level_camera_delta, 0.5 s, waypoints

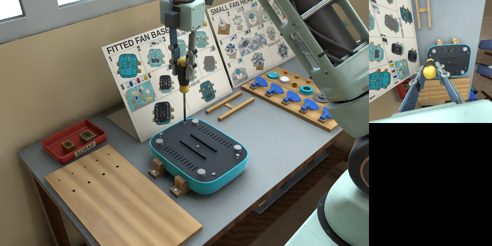R -9 445 848, 0 100 0, 81 0 -59, 31. Base. Camera 1469, -1 59 81, 100 1 0

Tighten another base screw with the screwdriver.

R502499499500367500491 B500500500
